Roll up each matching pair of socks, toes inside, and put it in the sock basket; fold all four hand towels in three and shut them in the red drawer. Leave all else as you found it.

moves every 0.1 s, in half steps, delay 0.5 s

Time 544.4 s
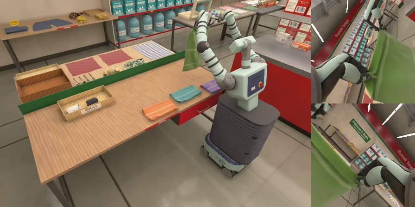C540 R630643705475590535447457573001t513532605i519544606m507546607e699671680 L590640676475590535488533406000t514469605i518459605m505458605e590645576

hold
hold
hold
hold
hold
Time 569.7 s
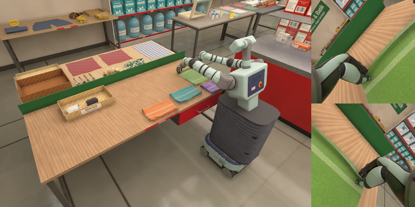C540 R612767727500600500441499581007t512529605i518549606m503548606e695730680 L567767694500600500559500419004t513471606i518455606m503455607e584694606

Rt504534484i497477489m501489494
Rt505536481i497475487m501487493
Lm501512493
R502498497 L502498497502500501500
R504490493503500502500 L504490493503500502500
R507478490507500504500 L507478490505500503500
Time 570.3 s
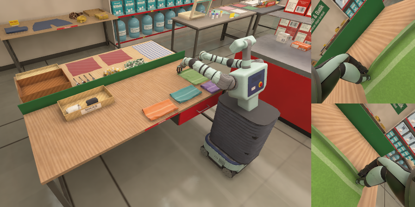C540 R612767727500600500441500581002t512530605i518544606m503545606e696731680 L567767694500600500559500419000t513470605i518456606m504457606e584694606

R512466486508502506500 L510464485508500506500
R516458480510500507500 L513456480512500508500
R517458475513500509500 L516456477512500511500
R518460474515500510500 L518460474512500511500
R522462471514500512500 L520464470513500509500
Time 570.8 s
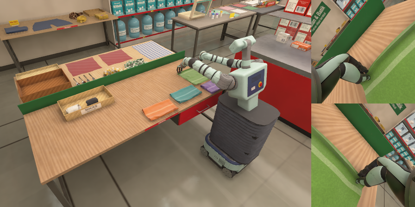C540 R613766726499600502441498581001t513531605i518543606m504545606e697731681 L568767693499600502559502419000t513469605i518456606m502457606e584692605

R521466469512500511500 L521468469513500509500
R521472469513500509500 L522470467513500509500e492478480
R519478472510500507500 L520476470512500508500
R516482477508500506500 L516484477508500506500
R510490485 L512490486505500503500
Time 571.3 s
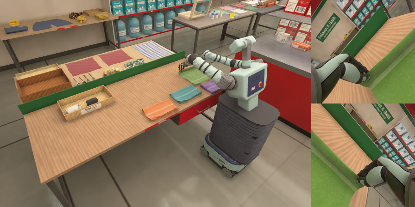C540 R617756721490599514442483580001t513531605i518543606m504545606e705734683 L571756688490599513558516420000t513469605i518456606m502457606e581680599

R504494493502500501500
hold
hold
hold
hold
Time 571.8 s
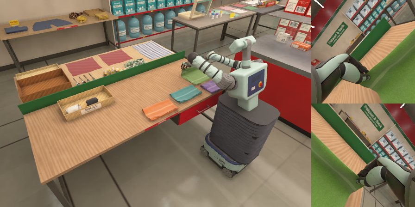C540 R621749715483596524444471578001t513531605i518543606m504545606e713738684 L576750682483596524556529423000t513469605i518456606m502457606e578674593

R501498498
hold
R500500500
hold
R501496498
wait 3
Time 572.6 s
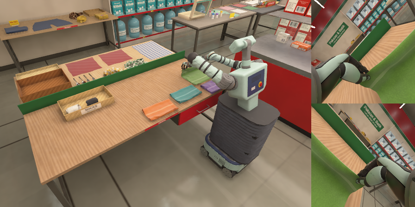C540 R621749714482596524444470577001t513531605i518543606m504545606e714738684 L576749682483596524556529423000t513469605i518456606m502457606e578674592

hold
R508494491502500501500 L506494492502500501500
R514492483503500502500 L511490483503500502500
R518488476505500503500 L520488475507500504500
R523486470507500504500e521508502 L524488468507500504500
R527488463508500506500 L527490463507500504500e495496489
R530492463508500506500 L530492463508500506500e498492492
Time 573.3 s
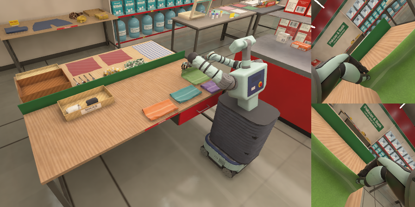C540 R621749715482596524444470577001t513531605i518543606m504545606e713738684 L576750682483596524556529423000t513469605i518456606m502457606e578674592

R530494460508500506500 L530492463509500508500
R530498460508500506500 L530498460507500507500
R529502461507500504500 L530504460507500504500e487516494
R528508459505500503500 L528510459505500503500e482530495
R528512459506500502500 L527512460505500503500e483532496
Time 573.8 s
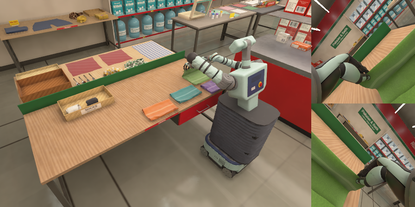C540 R627747708479593529445464576001t513531605i518543606m504545607e719741684 L581747675480594529555535424000t513469605i518456606m502457606e576672588

R527516460505500503500 L527516460505500503500e486534500
R526518462505500503500 L527518463505500503500e486542503
R525520464503500502500 L526522465503500502500e483552500
R524520465 L524522465e486552500
R522524467 L524524465502500501500e485556497
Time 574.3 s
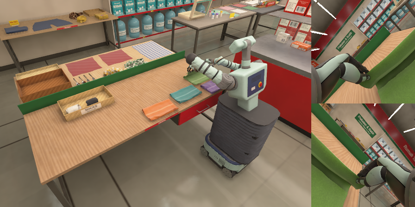C540 R635748698474590535447456573001t513531605i518543606m504545607e726747681 L589748665474590536553544427000t513469605i518456606m502457606e574674586

R520524470 L521524469e488554499
R518522474 L518522474e491554496
R515520478 L513520480e492550494
R510512485 L509512487e495532497
L507508490
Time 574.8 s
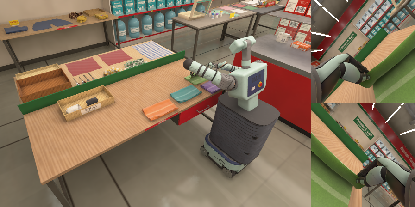C540 R642754688471588538448452571001t513531605i518544606m504546607e732754676 L596753655472588539552547429000t513469605i518456606m502457606e569686585

R502500497
hold
hold
L501496498498500499500e499504497
R501496498498500499500t503526487i498484492m500492494 L502496497497500498500t503474488i498517492m502507496e497508493
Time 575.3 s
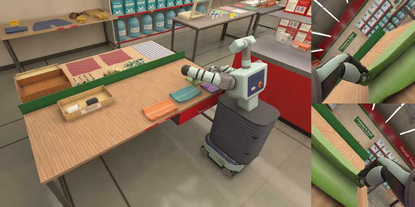C540 R646760682472588538448452571001t513531605i518544606m504546607e737758673 L601760649472588539551548429000t513469605i518456606m502457606e566698584

R502496497497500498500t501507496i499500498m499503498 L502496497497500498500t501493496i499500498m501495498e496510492
R502496497497500498500t500491499i500513500m499511499 L502496497497500498500t500509499i500487500m501487499e497510493
R502496497497500498500t500488500i500513499m499512499 L502496497497500498500t500512499i500485499m501486499
R502494497498502496500t500486500i500515499m499512499 L502496497497500498500t500514500i500485499m501487500
R502496497498500496500t500492500i500507499m500505500 L503496495t500508500i500493499m501494500
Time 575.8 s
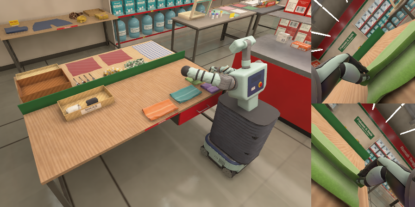C540 R646760681472588538448453571001t513531605i518544606m504546607e737758673 L601760649473588538552547428000t513469605i518456606m502457606e566699584

R502496497497500498500t500497500i500502500 L504496498497500498500t500502500i500498500m500499500
R502494497497500498500 L504496498497500498500i500501500
R502496497497500498500t500501500m500499500 L502496497497500498500t500499501
R502496497 Li500501500
Rt500501500
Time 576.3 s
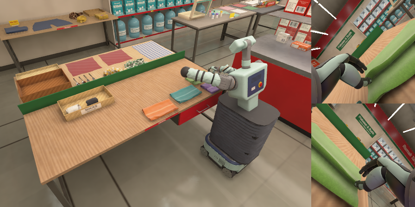C540 R647760681475590535447457573026t513521604i518559605m503559605e736758672 L601760648474590535553543427026t513480604i518441605m504441605e565700582

hold
hold
hold
hold
hold
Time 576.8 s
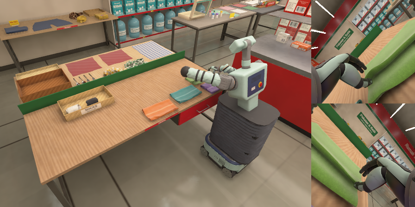C540 R647760680476591533446459574027t513520604i518559605m503559605e735759672 L602760648476591533553541426027t513480605i518441605m503441605e565699582

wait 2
R500496500497500498500t500498500i500502500m500502500 L500496500497500498500t500502499i500498500m500498500
R499496502493500496500 L499496502493500496500
R499494502490500493500 L499494502490500493500t500502500
R498492503487500491500e479496505 L498492503487500491500
R497492505483500489500e474494506 L497492505483500489500
R497492505482500488500e469496503 L497492505482500488500
R495490504482500488500e467496502 L498490503483500486500
R496490502483500486500 L497490505483500486500
R498492503483500486500 L497492505480500487500
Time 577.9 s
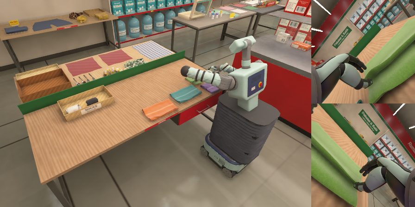C540 R647759681479594529445465576030t512519604i518560605m503561605e733759671 L601759648479593529555535424030t513482604i518440605m503439605e565697581

R497492505482500488500 L497492505480500487500
R497492505483500489500 L497492505483500489500
R498492503485500490500 L498494503485500490500
R499492502488500492500 L499494502490500490500
R499494502492500494500e494480515 L499492502493500493500
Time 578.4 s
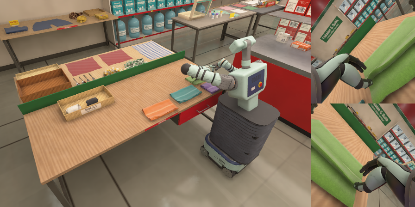C540 R646758682491599513442484580030t512518604i518561605m503561605e725758672 L600758649491599513558516420031t512482605i518439605m503439605e565691579

hold
L503496499
hold
hold
R500496500497500498500e499488509 L500498500497500498500
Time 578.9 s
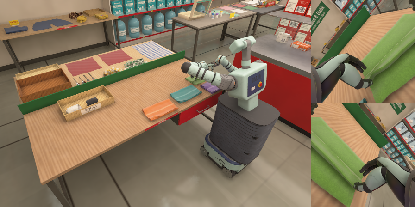C540 R645757683501600498441503581030t512518604i518561605m503561605e719756674 L600757650502600498558497419031t512482605i518439605m503439605e565688579

R499496502493500493500e498476518 L498498503493500496500
R498498503488500492500e497466522 L497500505488500492500
R497504505485500490500e499462526 L497504505483500489500
R497508505482500488500e496462524 L497510505482500488500
R497512505480500487500 L498514503482500488500
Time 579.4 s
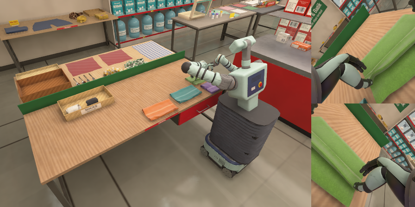C540 R645757683502600496441505581030t512518604i518561605m503561605e719754675 L600757650503600496558495419031t512482605i518439605m503439605e566688579

R500510500485500490500 L501512498485500490500
R506506492490500493500 L506506492490500493500
R516500480 L513500480
R523496470 L521498469
R526494465 L525496464
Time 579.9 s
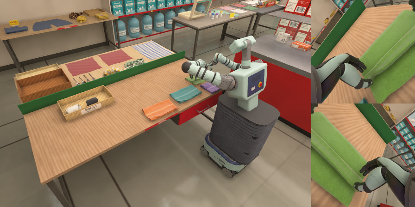C540 R644759684512598484442520579030t512518604i518561605m503561605e719744682 L599759651512598484557480421031t512482605i518439605m503439605e566688581

R525496464 L525496464
R524496465e513498502 L525496466
R522496467e512498503 L524496468
R522494467 L521494469
R521492469 L521494469
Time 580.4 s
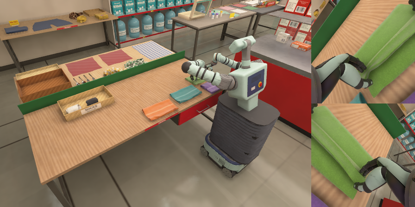C540 R647761681517596476444529577030t512518604i518561605m503561605e720741684 L602761648517596476556471422031t512482605i518439605m503439605e566689581

R518490474e512474511 L521492473498500499500
R517490478498500499500e509470511 L516490477
R514482483497500498500 L512482482497500498500
R510474485495500497500 L511474483495500497500
R508466488495500497500 L508468488495500497500
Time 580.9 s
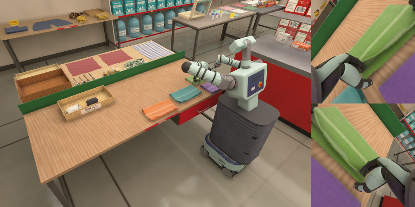C540 R653761672517596477444529577030t512518604i518561605m503561605e725739686 L608761639517596476556471422031t512482605i518439605m503439605e566687578

R505466489495500497500 L507466490
R506470492 L507470493497500498500
R503476495498500499500 L505478496
R501486498 L501486498
hold
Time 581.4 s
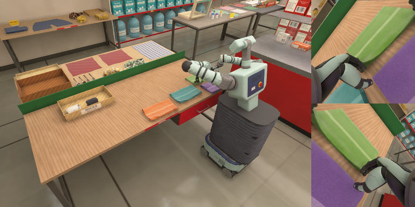C540 R658757666518595475444531577030t512518604i518561605m503561605e727730689 L612757633518595474556468423031t512482605i518439605m503439605e566684577

hold
hold
B498500500
B490500500
B479499500
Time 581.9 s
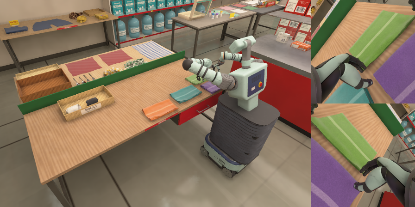C540 R659751665520594473445534576030t512518604i518561605m503561605e727723691 L613751632520594472555466424031t512482605i518439605m503439605e566679575

B467498501
B458497501
B450497501
B443497501
B438497501
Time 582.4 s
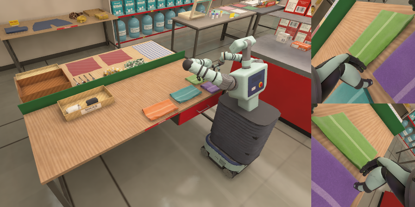C540 R660752663520594472445535576030t512518604i518561605m503561605e728723690 L614751630520594472555465424031t512482605i518439605m503439605e567679574

B436496501
B435496501
B436496501
B439496501
B445497501
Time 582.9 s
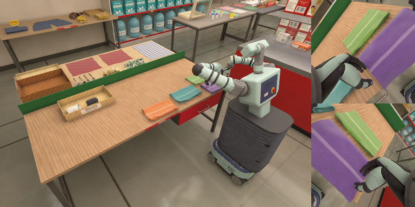C540 R677751642520594473445534576030t512518604i518561605m503561605e743722671 L631751609520594472555466424031t512482605i518439605m503439605e583679554

B452498501
B461498501
B471498501
B481499500
hold
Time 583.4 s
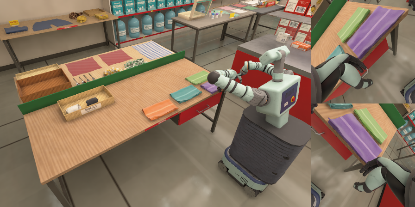C540 R699751614520594473444534576030t512518604i518561605m503561605e764723644 L654751581520594472556466424031t512482605i518439605m503439605e605679527

hold
hold
hold
hold
hold
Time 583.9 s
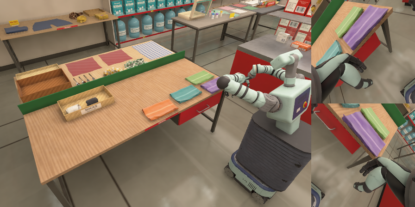C540 R709751601520594473444534576030t512518604i518561605m503561605e776723629 L664751568520594472556466424031t512482605i518439605m503439605e617680512

hold
hold
L492502497505500503500t500498500i500502500m500502500
L486504493510500507500t500496499i500501500m500501500
L478510490513500509500t501490498i500505499m500502499
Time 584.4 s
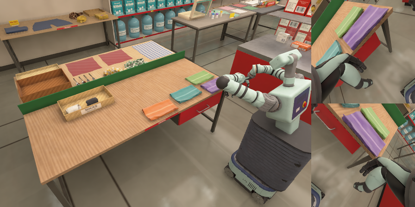C540 R709751602520594473444534576030t512518604i518561605m503561605e777723629 L664751568520594472556466424031t512482605i518439605m503439605e617679511

L471514490518500512500t500498500i500500501m500500501
L465518488520500516500t500494499i500503500m500502500
L463522487524500518500t500504501i500499501m500501501
L465524488525500517500
L466524489525500517500i500499500
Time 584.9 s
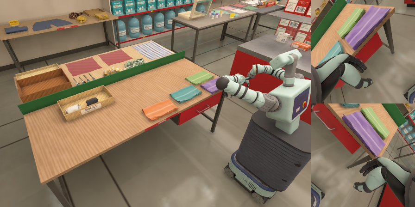C540 R709751602520594473444534576030t512518604i518561605m503561605e776723629 L661752568517596477557471423027t513480604i518441605m503440605e616680509

L466524489525500520500
L469524489525500520500
L471524490525500517500e493534478
L472526491525500517500e497522491
L475528490525502520500e496530492
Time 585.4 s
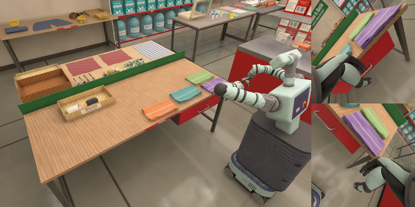C540 R708751602520594473444534576030t512518604i518561605m503561605e777723629 L651758566502600498559497419024t513478604i518442606m503442605e612686501

L478528493525502520500e494544491
L477530492525500517500e497548491
L478530490525500517500
L480530491525500517500
L481532492526500518500
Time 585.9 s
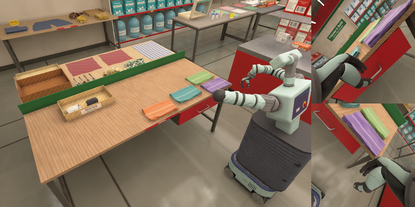C540 R708751602520594473444534576030t512518604i518561605m503561605e777723629 L641766564485597521557526422025t513480604i518442605m503442605e610695494

L483534493526500518500
L483534493524500518500e507564486
L485532494524500518500e510566482
L486532495525500517500e513566485
L486532500525500517500e516566487
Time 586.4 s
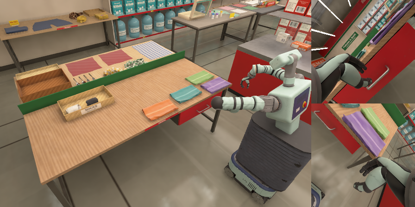C540 R708751602520594473444534576030t512518604i518561605m503561605e776723629 L635775562470586542550552431025t513480604i518442605m503442605e609707491

L486530503526500518500e521566487
L488530504526500518500e524564490
L491530503525500517500e527562492
L491528503520500516500e529560493
L491524506519500515500e528552495
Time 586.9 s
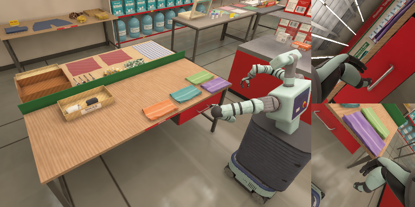C540 R708751602520594473444534576030t512518604i518561605m503561605e776723629 L629784562456567560539574446025t513480604i518442605m503442605e611725487

L494518506517500511500e524542497
L496512502512500508500e518530498
L500506500
hold
hold
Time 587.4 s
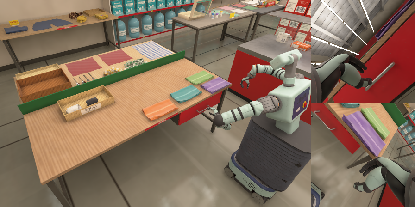C540 R708751602520594473444534576030t512518604i518561605m503561605e776723629 L625792564447544572526590464025t513480604i518442605m503442605e618742483

L498498503
L493500510e503506502
L492502516e507510504
L489504519e507510507
L487506523e509512511
L486508524e510516510
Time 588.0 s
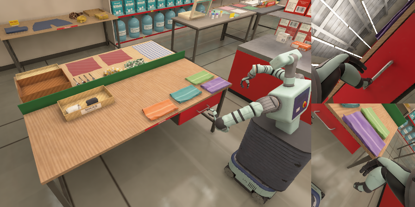C540 R708751602520594473444534576030t512518604i518561605m503561605e776723629 L625795565445536575521593471025t513480604i518442605m503442605e622749483

L485508526e512518508
L486508527e512516511
L486506524e511514512
L488504521e511512512
L492502516e509510511
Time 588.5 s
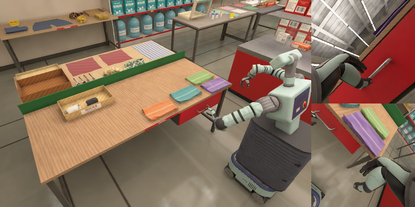C540 R708751602520594473444534576030t512518604i518561605m503561605e776723629 L622797569445536575521593471025t513480604i518442605m503442605e624751484

L495500511e507508507
hold
L500498500
hold
hold
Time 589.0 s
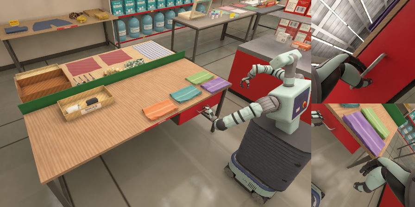C540 R708751602520594473444534576030t512518604i518561605m503561605e776723629 L617800577445536575521593471025t513480604i518442605m503442605e627755486

Lt500497500i500503500m500503500
Lt500495500i500505500m500506500
Li500505500
Lt500496500i500505500m500506500
Lt500496500i500505500m500506500
Lt500496500i500505500m500506500
Lt500496500i500505500m500506500
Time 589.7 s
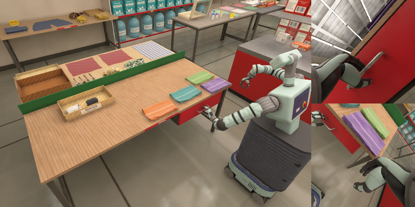C540 R708751602520594473444534576030t512518604i518561605m503561605e776723629 L616800578445536575521593470025t513479604i518442605m503442606e627756487

Lt499496500i500506500m500506500
Lt499496500i500506500m500505500
Lt500496500i500506500
Lt500495500
Lt500495500i500501499
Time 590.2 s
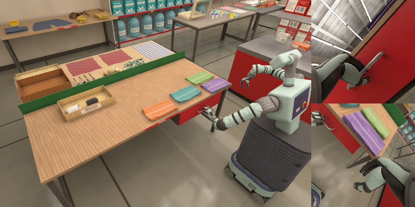C540 R708751602520594473444534576030t512518604i518561605m503561605e776723629 L616800578445536575521593470010t513473604i518450605m503451606e627756487

Lt500497499i499506498m500502499
Lt501489495i499512495m500505497
Lt503479489i498519492m501509495
Lt504473484i497523488m501510494
Li497522488
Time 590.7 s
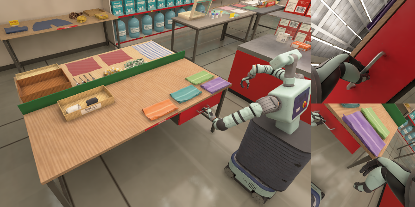C540 R709751602520594473444534576030t512518604i518561605m503561605e776723629 L616800578445536575521593470000t513467605i518454606m503458606e627756487

Lt503476486i497523488
hold
hold
L504496493t504476486
L507496490
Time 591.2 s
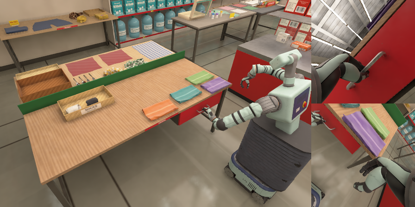C540 R708751602520594473444534576030t512518604i518561605m503561605e776723629 L616800578445537575521593470000t513462603i518457606m504462603e627756487

L509496487
L512496486
L513496485
L510496485
L509496487
L508496488
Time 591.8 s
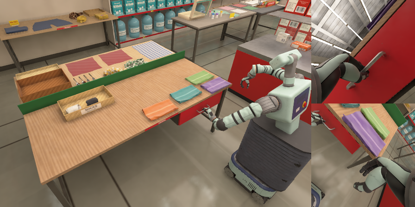C540 R708751602520594473444534576030t512518604i518561605m503561605e776723629 L616800578445537575522593470000t513462603i518456606m504463603e627756486

L508496488
L508496488
L507496490
L504496493
hold
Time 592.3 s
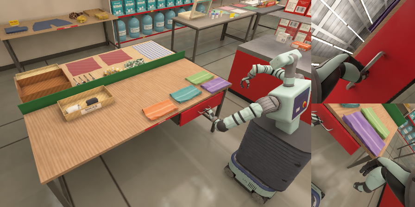C540 R708751602520594473444534576030t512518604i518561605m503561605e776723629 L619800575445537575522593470000t513462603i518457606m504464603e627756484

hold
L504496493
L509496487
L516496480
L522496471
L526496465
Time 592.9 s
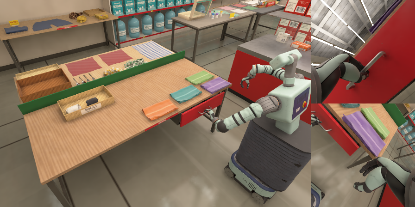C540 R708751602520594473444534576030t512518604i518561605m503561605e776723629 L620800573445537575522593470000t513462603i518457606m504464603e628756482

L530496460
L531496458
L531496458
L531496458
L532498456
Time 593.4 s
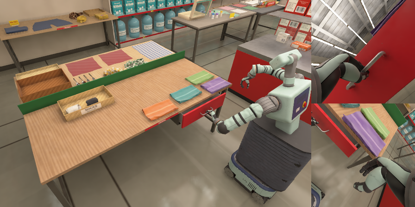C540 R708751602520594473444534576030t512518604i518561605m503561605e776723629 L623800568445537575522593470000t513462603i518457606m504464602e628757479

L532498456
L531496458
L531496458
L531496458
L531496458
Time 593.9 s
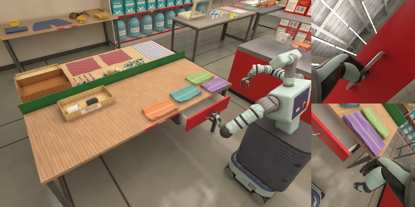C540 R708751602520594473444534576030t512518604i518561605m503561605e776723629 L631800557445537575522593470000t513462603i518457606m504464602e630757471

L531498458
L530498460
L527496463
L523496470
L517496478
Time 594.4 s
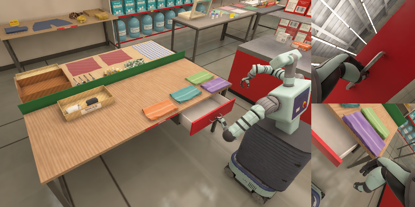C540 R708751602520594473444534576030t512518604i518561605m503561605e776723629 L639800546445537575522593470000t513462603i518457606m504464602e633758462

L512496486
hold
L502496497
hold
hold
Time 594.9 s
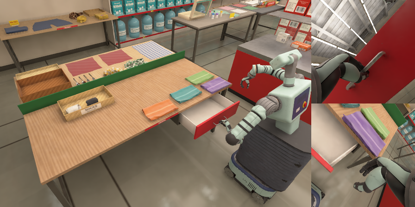C540 R708751602520594473444534576030t512518604i518561605m503561605e776723629 L646800537445537575522593470000t513462603i518457606m504464602e636758456

L505496496
L507496493500502500500
L507496490500504500500
L508496488
L508496488501504503500
L508496488
